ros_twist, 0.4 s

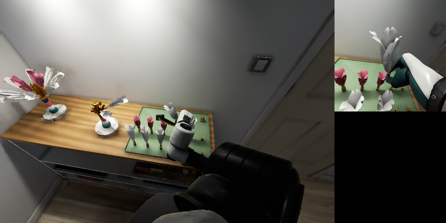R 324 -430 1006, 44 -19 -88, 20 -93 30, 0, tips 15 35 124, 17 56 125, 7 45 63, -10 42 56, -22 42 51. Base. Head -46 46. Camera 45 -63 1551, 49 -50 -72, -72 -70 0

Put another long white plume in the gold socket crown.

twist: {linear: {x: 0.137, y: 0.081, z: 0.066}, angular: {x: -0.25, y: 0.21, z: 0.63}}
gripper: {position: 0.000}
thumb: {thumb_x: 0.000, thumb_y: 0.000, thumb_z: 0.000}
index: {index_x: 0.000, index_y: 0.000, index_z: 0.000}
middle: {middle_x: 0.000, middle_y: 0.000, middle_z: 0.000}
ring: {ring_x: 0.000, ring_y: 0.000, ring_z: 0.000}
little: {little_x: 0.000, little_y: 0.000, little_z: 0.000}
cmd_vel: {linear: {x: 0.000, y: 0.000}, angular: {z: 0.000}}
head: {pan: 0.00, tilt: 0.00}
